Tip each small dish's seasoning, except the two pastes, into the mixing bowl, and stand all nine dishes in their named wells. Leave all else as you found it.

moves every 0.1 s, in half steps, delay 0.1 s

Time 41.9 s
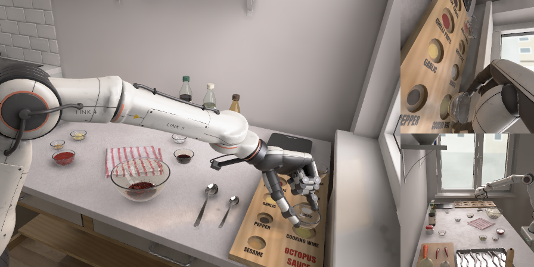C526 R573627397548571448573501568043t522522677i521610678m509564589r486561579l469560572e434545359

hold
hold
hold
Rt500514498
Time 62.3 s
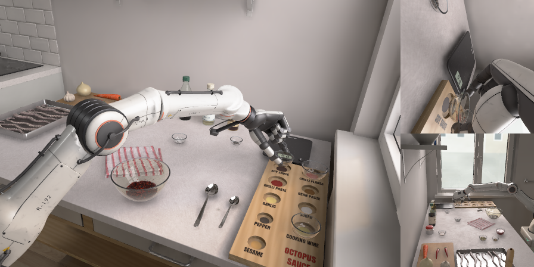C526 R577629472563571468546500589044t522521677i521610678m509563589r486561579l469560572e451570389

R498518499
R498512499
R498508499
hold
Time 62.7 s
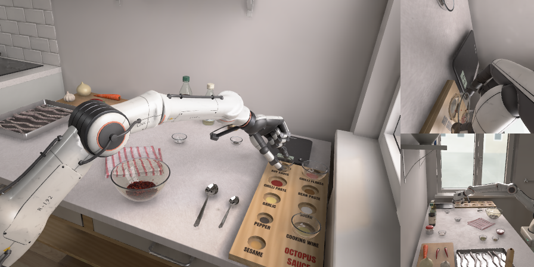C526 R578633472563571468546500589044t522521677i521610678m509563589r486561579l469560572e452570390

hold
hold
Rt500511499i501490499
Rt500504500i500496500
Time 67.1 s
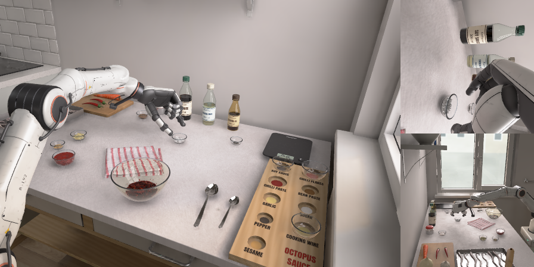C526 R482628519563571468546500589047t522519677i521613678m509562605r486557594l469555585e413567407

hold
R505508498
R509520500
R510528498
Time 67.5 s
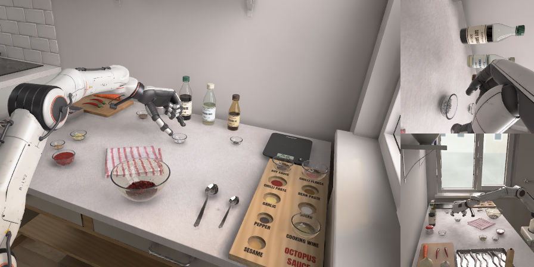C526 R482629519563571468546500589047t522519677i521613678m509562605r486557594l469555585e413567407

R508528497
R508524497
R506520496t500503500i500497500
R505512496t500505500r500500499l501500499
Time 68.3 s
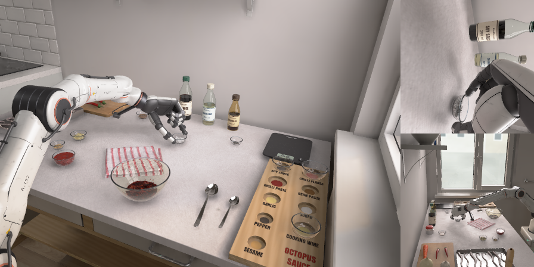C526 R485637519563571467546500589042t522523677i521611678m509562605r486557594l470555585e414569408

Rt500505500i500495500r500500501l501500500
hold
Rt500505500i500495500r500500499
Rt500502500i500498500
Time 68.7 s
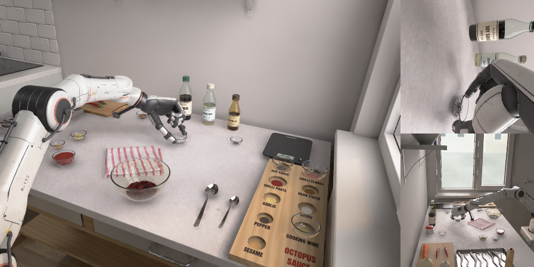C526 R485637519563571467546500589036t522527677i521606678m509562605r486557594l470555585e414569408

Rt500506499i500494499m500500498r500500498l500500498
Rt501511498i501489498m500499495r500500496l500500496
Rt501513498i501488498r500500496l501500496
Rt500513498i501487498m500500495r500500496l501501496
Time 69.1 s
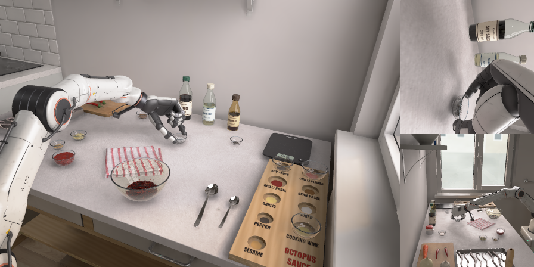C526 R485637519563571468546500589033t522529677i521605678m509561602r486557591l470556582e414569408

R502492496m500500495r500500496l501501496
R502484496r500500496
R501472498t501513498m500500496r500501496l500501497
R501462498m500500496r500501496l500501497
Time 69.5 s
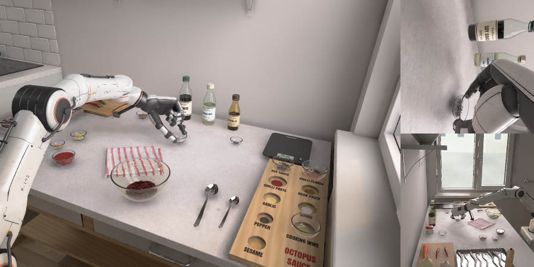C526 R485635518563571468546500589033t521529677i521605678m509561596r486557586l470557577e414568407

R501456498
R500458496m500501496r499501496l500501497
R499472497
hold
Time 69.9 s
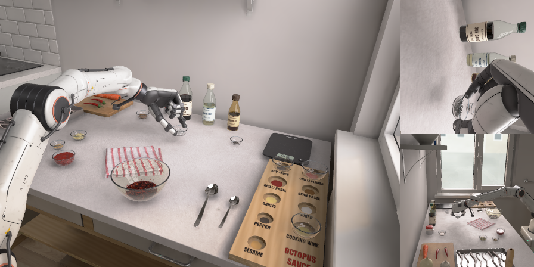C526 R485627518563571468546500589033t521529677i521605678m509562591r486558581l470558573e414567406

R501498498m500502498r500502499l500501499
hold
hold
R501492494r499502499
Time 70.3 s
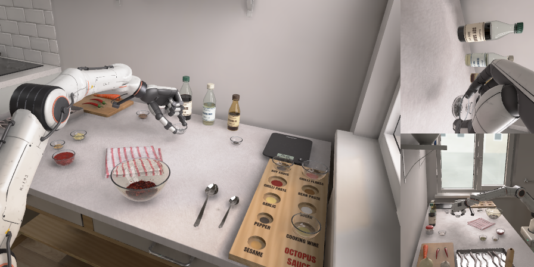C526 R485627519563571468546500589034t521529677i521605678m509564589r486560580l469559572e414567406

R498486486
R494466468
R488448449
R484430425
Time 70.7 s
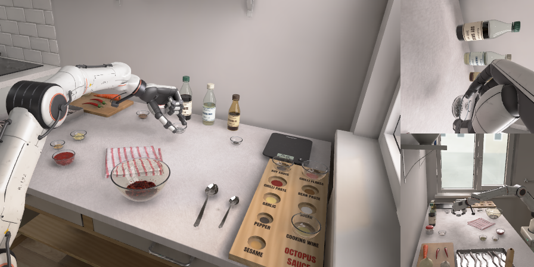C526 R484622514563570468546500589034t522529677i521605678m509564589r485561579l469559572e413560400

R480426407
R477432392
R475446386
R475466377
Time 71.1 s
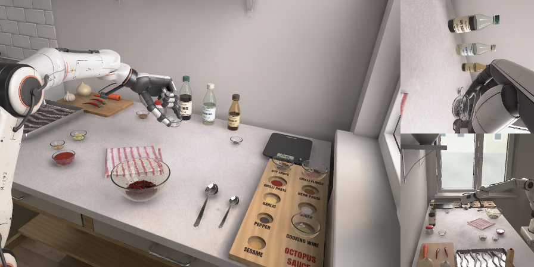C526 R479608494564571469545499589034t522529677i521605678m509564589r485561579l469559572e408546378

R473482372
R471500371498504504500
R472512374501504507500
R473524372505502516500
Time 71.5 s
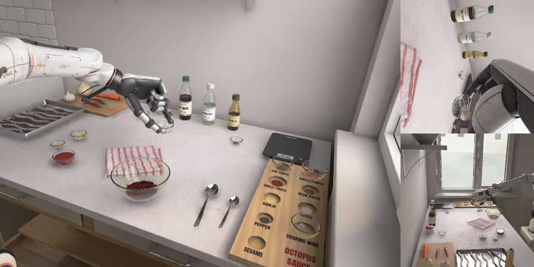C526 R473605467563571469545498589034t522529677i521605678m509564589r485561579l469559572e404538351

R477532374509502527500
R481536387514502539500
R485536405519502546500
R492530433521502547500
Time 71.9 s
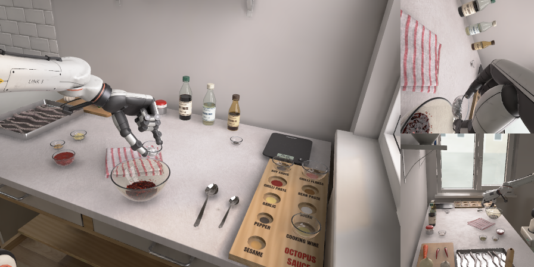C526 R467613443547586477545499589034t522529677i521605678m509564589r485561579l469559572e397539325

R497524458520502544500
R502520474518502540500
R503518481519502539500
R504518484519502537500
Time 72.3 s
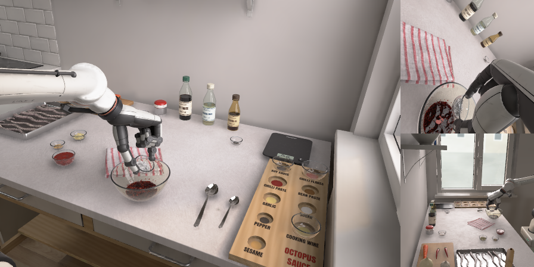C526 R465620435518598491546500589034t522529677i521605678m509564589r485561579l469559572e389541321

R505518485519500537500
R505520485520500539500
R505518485522500545500
R507514486525500548500
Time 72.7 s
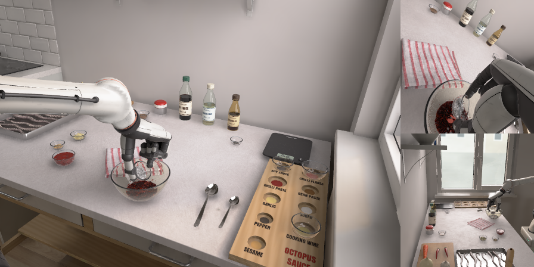C526 R464623432493600504546500589034t522529677i521605678m509564589r485561579l469559572e387540325

R509506487526500551500t500513498
R510496489526500551500
R511482492526500551500
R510474494524500550500
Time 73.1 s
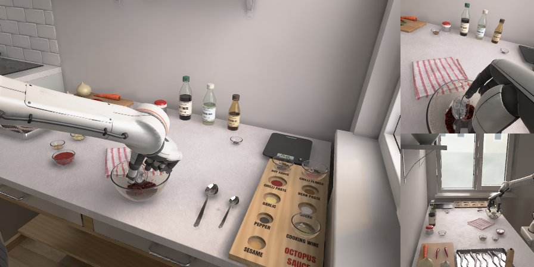C526 R464623431454586524546499589034t521529677i521605678m509564589r485561579l469559572e397538338

R509468496524500550500
R507466495524500550500
R506466496524498550500
R504470497524498550500
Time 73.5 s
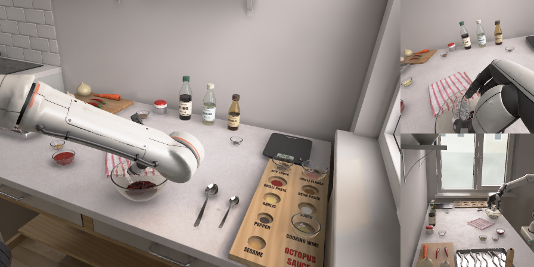C526 R465614430428558539547499588034t521529677i521605678m509564589r485561579l469559572e411538344

R504472497524498550500
R502474496524498550500
R498480499520498544500
R498486499515498532500
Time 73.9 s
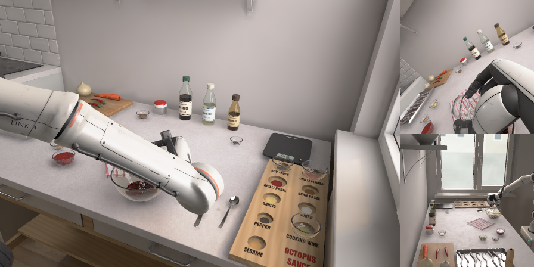C526 R465606430414522546547500588034t521529677i521605678m509564589r485561579l469559572e424540347

R498492499508498520500
R498496499504500509500
hold
hold
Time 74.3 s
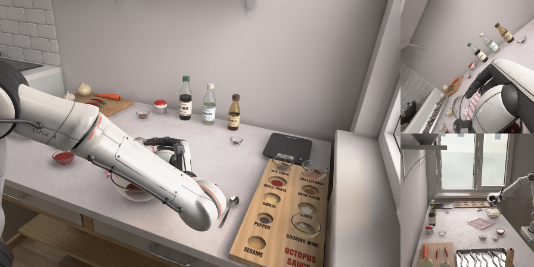C526 R465604430412509547547500588034t521529677i521605678m509564589r485561579l469559572e427541348

R497498501499498502500
hold
hold
R498502499499500497500
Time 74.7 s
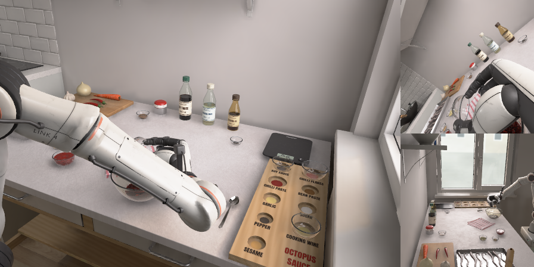C526 R465604430412508546546501589034t521529677i521605678m509564589r485561579l469559572e427541348

R497504501497500492500
R496508500491500482500
R496514500484500469500
R496522500477500457500
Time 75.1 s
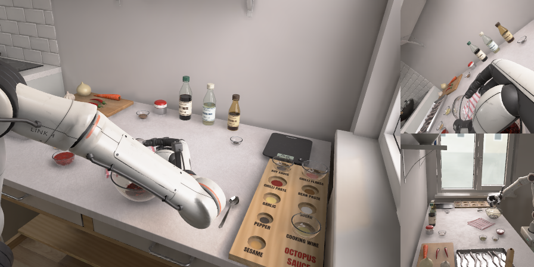C526 R464606430413519545546500589034t521529677i521605678m509564589r485561579l469559572e423540347

R495524502473500448500
R492518503472500445500
R491508504471500443500
R488498505470502440500
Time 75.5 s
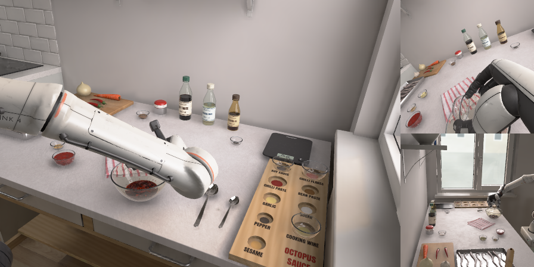C526 R464613430427557537546501589034t521529677i521605678m509564589r485561579l469559572e407538343

R487490504470502440500
R487488507470500440500
R491488509470500440500
R507484508470502440500
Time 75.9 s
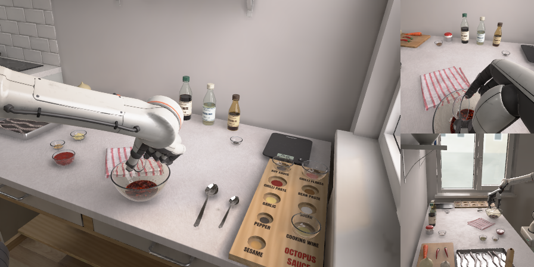C526 R463614431460590519546502589034t521529677i521605678m509564589r485561579l469559572e390539333

R529478508472504441500
R563472508474506444500
R592470504474510449500
R612472501473512452500
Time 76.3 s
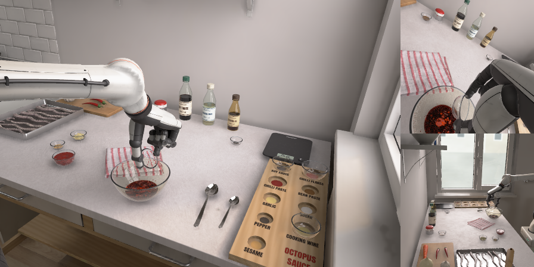C526 R472611431496600502549500587034t521529677i521605678m509564589r485561579l469559572e388539328

R622476499473514457500
R627482497471516456500
R632490497469518455500
R633498498466518456500
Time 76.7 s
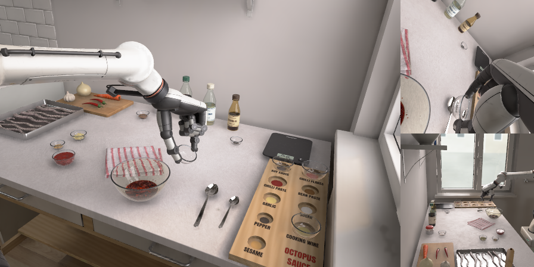C526 R503604430531592477559500581034t521529677i521605678m509564589r485561579l469559572e401537340

R634506496465520458500
R634512492471520465500
R634518487480518474500
R633530480488518485500
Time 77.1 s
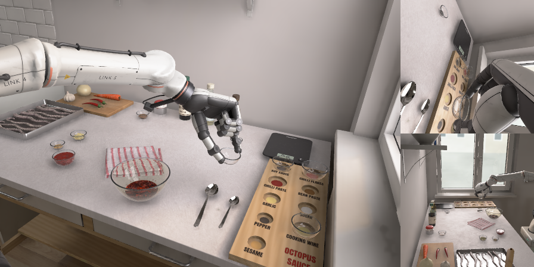C526 R533604429547575453570501571034t521529677i521605678m509564589r485561579l469559572e416540357

R629540476495518493500
R628552473497518496500
R622560472499516497500
R612568474499514497500t502513498
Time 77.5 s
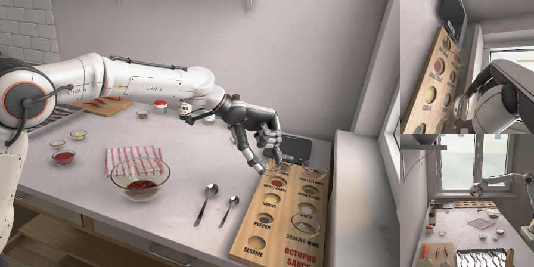C526 R560613424543571444579501561034t521529677i521605678m509564589r485561579l469559572e435548370

R602568476499512497500
R580560480501510498500
R556548483501506498500
R531530487
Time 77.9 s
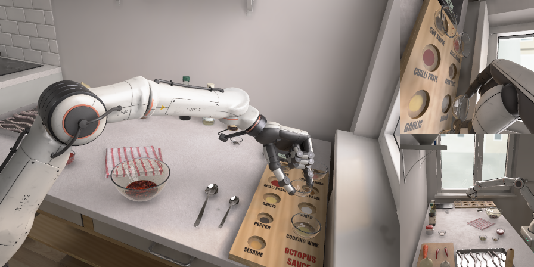C526 R578624421538571441584501555034t522529677i521605678m509564589r485561579l469559572e446557375

R513516491
hold
R498504495500502500500
hold
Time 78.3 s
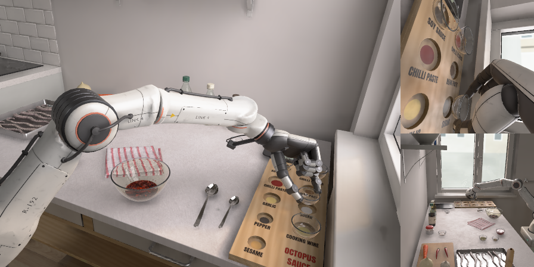C526 R582628420538571441584500554034t522529677i521605678m509564589r485561579l469559572e450560376

hold
R499498497
hold
R499500497
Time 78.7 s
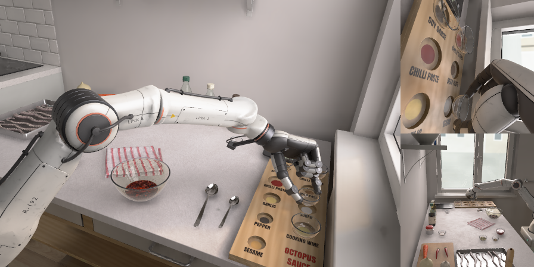C526 R582629420538571440585500553034t522529677i521605678m509564589r485561579l469559572e450560376

R500506496
R500512491
R500516491
R501518494
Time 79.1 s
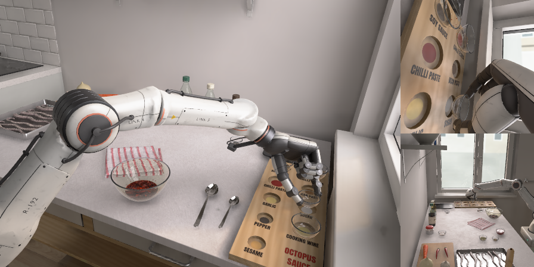C526 R583630419537571440585500553034t522529677i521605678m509564589r485561579l469559572e450560376

R499516497
R498514499
R498508499
R498506499
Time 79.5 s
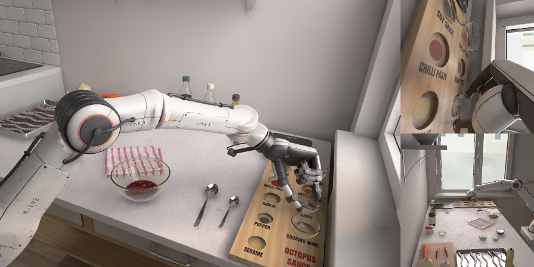C526 R583634418537571440585500553034t522529677i521605678m509564589r485561579l469559572e451561376

hold
hold
Rt500506499i501494499
Rt501500500i500499500
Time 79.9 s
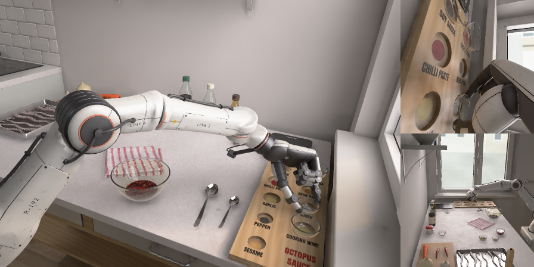C526 R583635418538571440585500553034t521529677i521605678m509564589r485561579l469559572e451561377

Rt500499500i500501500
Rt500498500i500501500
Rt500498500i500502500
Rt500497500i500502500
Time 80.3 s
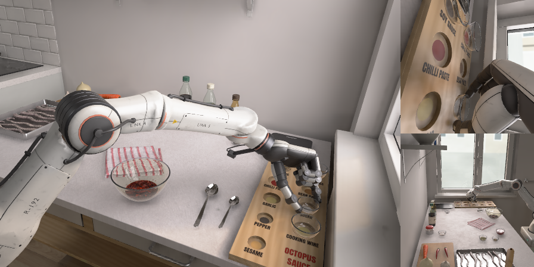C526 R583635418537571440585500553037t521527677i521606678m509564589r485561579l469559572e451561377

Rm500499502r500499501l500499501
Rm500499508r500498506l501498505
R498496499t500497500i500503500m500497511r500498505l500498504
R498494499m500498511r500498509l501498508
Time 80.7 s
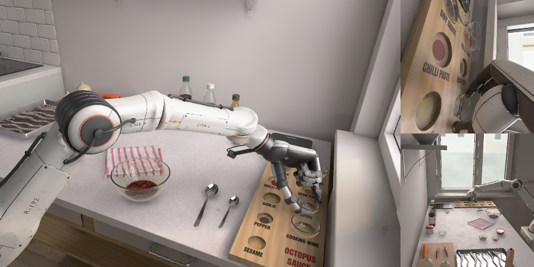C526 R583635418538571440585500553040t521524677i521608678m509563594r486559583l469558575e451561377

R495486502m500499508r500500506l501499505
R487476504500498500500r500500505l501500504
R470466511m500501503r500500503l501500502
R450464519500496500500l501499503
